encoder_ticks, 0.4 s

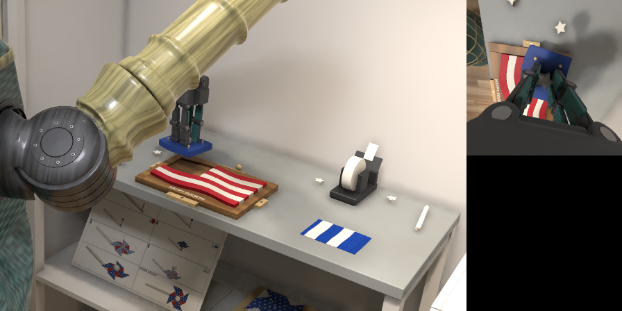R joints 134 33 26 103 -55 -53 -22, 748 -284 93, 0 1 -100, 85 -53 0, 24. Torso joints 615. Camera -892 -555 782, 91 8 -40, 13 -99 10
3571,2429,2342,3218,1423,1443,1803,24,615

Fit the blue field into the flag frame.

3565,2457,2336,3241,1383,1447,1715,0,616
